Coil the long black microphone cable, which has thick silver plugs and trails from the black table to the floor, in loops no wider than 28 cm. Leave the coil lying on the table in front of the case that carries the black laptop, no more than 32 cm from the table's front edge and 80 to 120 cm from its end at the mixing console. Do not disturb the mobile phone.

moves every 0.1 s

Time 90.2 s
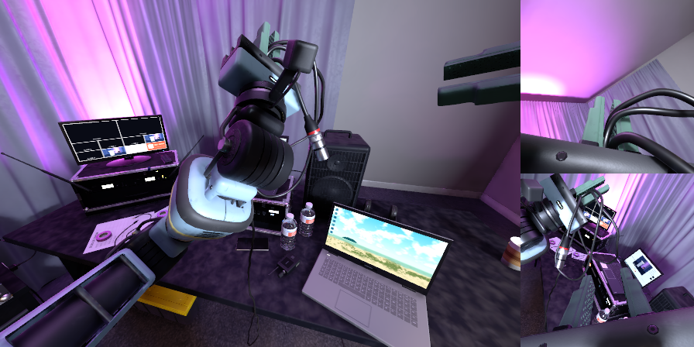C526 R557502315434522572552444565034e633551251 L505482346509431572576551540009e449575321 E514526

R519548504475507529500 L501499500500504500500e494498499
R519549504475507529500 L502499500500509500500
R518548504476507528500 L501500500500510500500
R515549505475507528504 L501501500500510500500
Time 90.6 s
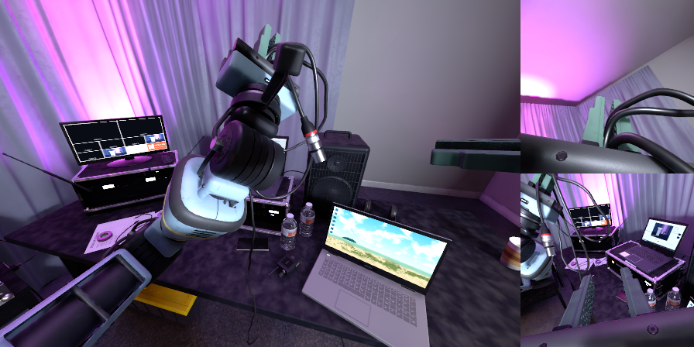C525 R566524317433519571572499569034e639567235 L506483347516431570579551532009e446576321 E514526

R508547503474508529500 L502499499500511500500
R499546502473509529508 L502500499500511500500
R491546501472509529500 L501500499500511500500
R486546500471509529506 L501499499500511500500
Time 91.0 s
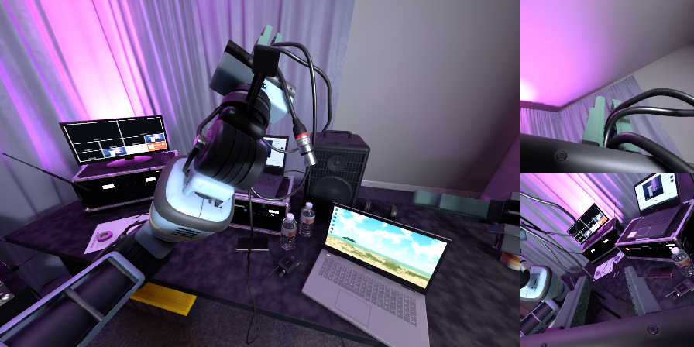C525 R566545318434518573567556548044e641574223 L507482346527431567584551519009e442578321 E514526

R485547500470509529500 L501499499500511500500
R484546499470510529507 L502500499500511500500
R484546499471510529500 L502500499500511500500
R484546500471509529506 L502500499500510500500
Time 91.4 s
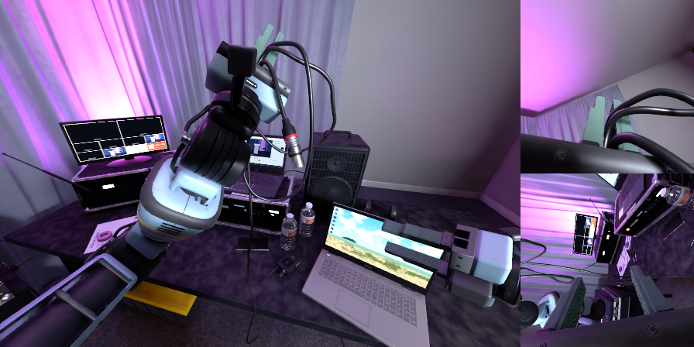C526 R559565318436521574537593506057e639581220 L508482346538431561586551505009e438579321 E514526

R484546500471509529500 L501499500500506500500
R484545499471510529507
R480544499472509527500
R474542500474508526507e471543501
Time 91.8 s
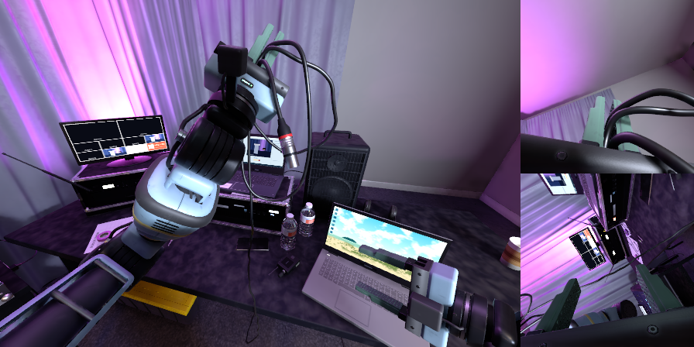C526 R551586318436524573493593463070e630598220 L508482346541430559586551501009e436579321 E514526

R469540502477508524500e464545501
R466539502478508522508e457546500 L500500500
R464538501478507522500e453543497
R464538501479507522507e451539494
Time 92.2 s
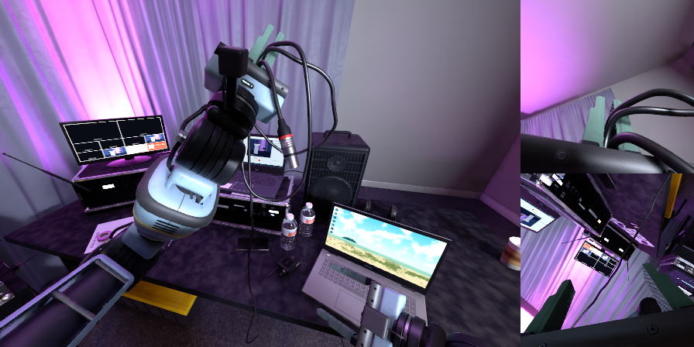C526 R536603319435525572457566438085e612618220 L508482346541430559586551501009e436579321 E514526

R465538502479507522500e449534491
R464538501479507522507e448529489
R464537501479507522500e449524488 L500499499500501500500
R467536501480507520500e447520487 L500500500
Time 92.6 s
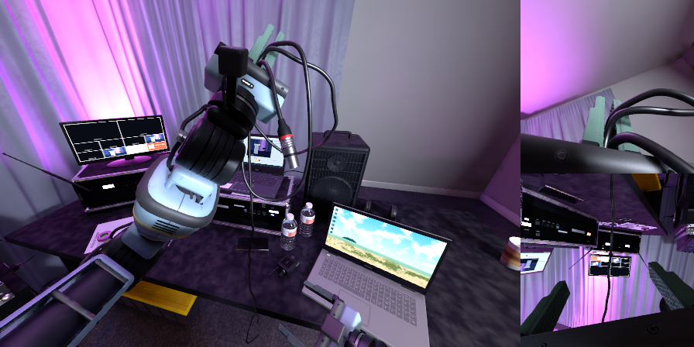C526 R520620319434526570434525429099e590631215 L508482346541431559586551501009e436579320 E514526

R480521501488504512500e464511490
R493506500e487503496
R500501500499500500500e499500500
hold
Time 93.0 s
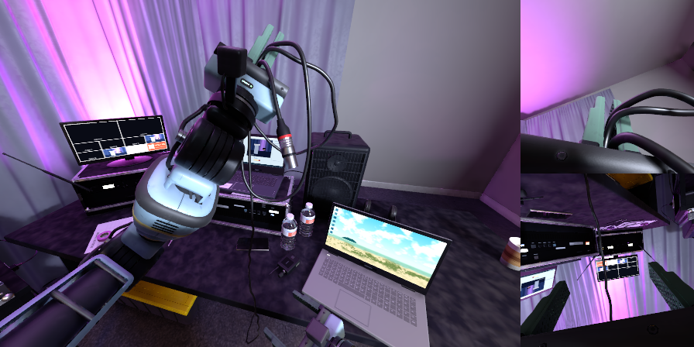C526 R515626319433526570430509430099e580634213 L508482346541431559586551500009e436579321 E514526

hold
hold
hold
R501499500
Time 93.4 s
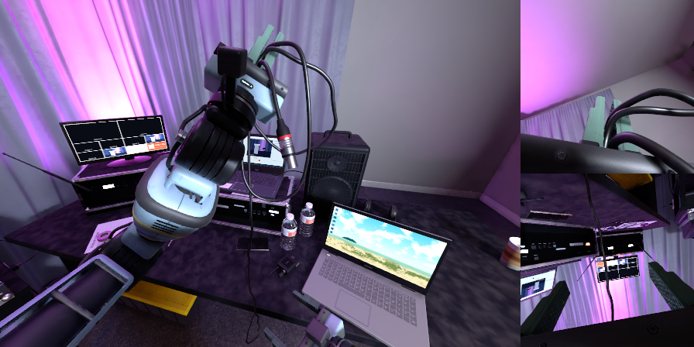C526 R515626319433526570430509430099e580634213 L508482346541430559586551500009e436579320 E514526

hold
R501500500
hold
hold
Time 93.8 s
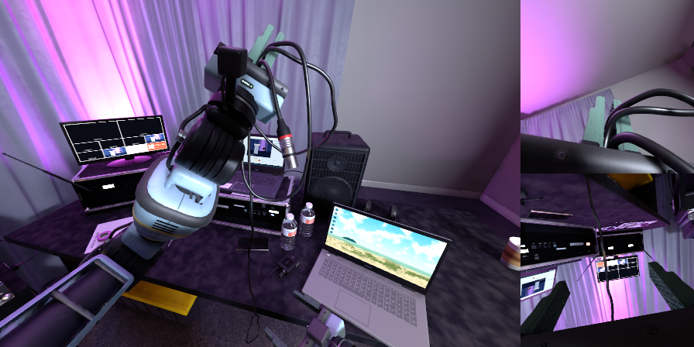C526 R515626319433526570430510429099e581634213 L508482346541430559586551500009e436579320 E514526

hold
R486499518498503497489e470505515
R472499536496505495478e443506531
R466498543495505494500e436500538
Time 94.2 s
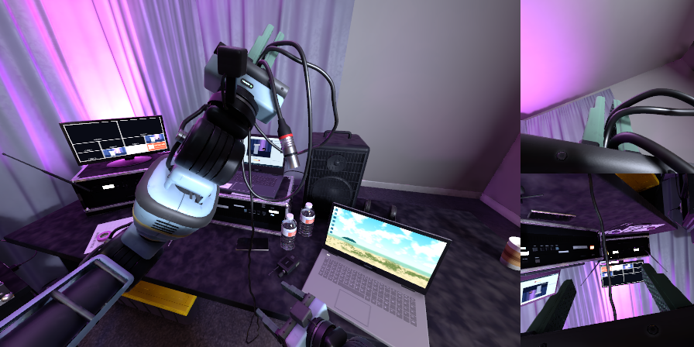C525 R507625330438532572427511432077e568635220 L508482346541430559586551500009e436579320 E514526

R467498541495505493479e447493539
R470500537496504494500e467489539
R473504534496503496476e487487538
R476509530498502498500e497488533
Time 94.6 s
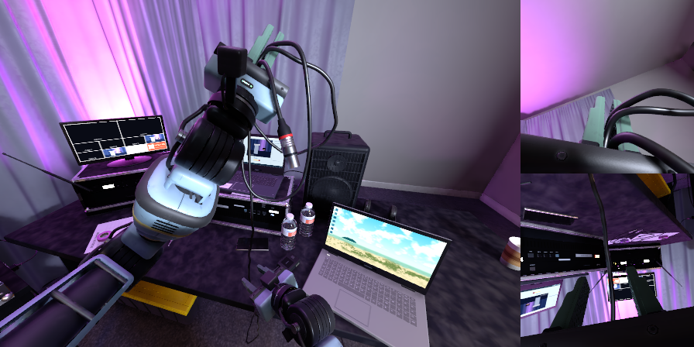C525 R494626346444541573425512435040e553631237 L508482346541430559586551500009e436579321 E514526

R481512525e498490525
R490509514e498495513
Re499498504
R500500500
